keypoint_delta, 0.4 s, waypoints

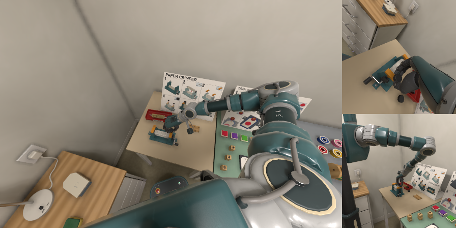R 2 674 306, 1 100 0, -100 1 -5, 19, tips 15 29 124, 24 61 125, 6 65 125, -10 43 56, -22 42 51. Base. Head -17 57. Camera 780, 0 84 54, 100 0 0

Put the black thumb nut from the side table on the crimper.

R498500498483500489517500511t502514496i499494498m500493498r501499500l501500500 B500500500
